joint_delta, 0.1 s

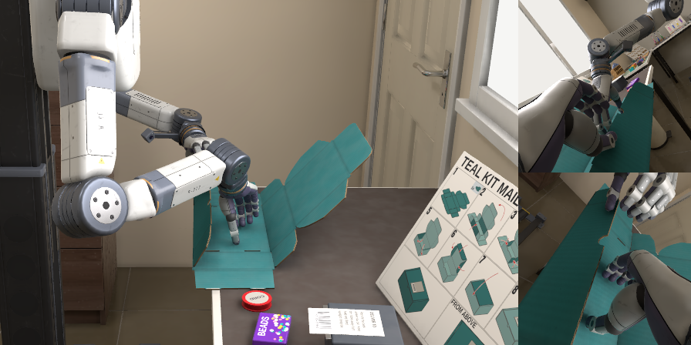R joints -2 31 -39 116 42 -59 -48, 336 -60 18, 18 0 -98, 9 100 2, 66, tips 15 5 124, 19 86 126, 4 87 125, -13 88 122, -28 90 109. L joints -27 32 -19 114 108 -45 -99, 269 50 83, 19 -67 -72, -19 69 -70, 37, tips 13 -24 124, 21 -76 125, 4 -76 125, -12 -77 122, -28 -79 109. Torso joints 767. Base. Camera 240 -1583 720, 9 93 -35, 100 -8 3

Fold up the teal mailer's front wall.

R499503498480517515480499t500502500i502501500m500500500r500500500l500500500 L408461542513546502403506t497506500i500501500m500501500l500500500 T499 B500500500
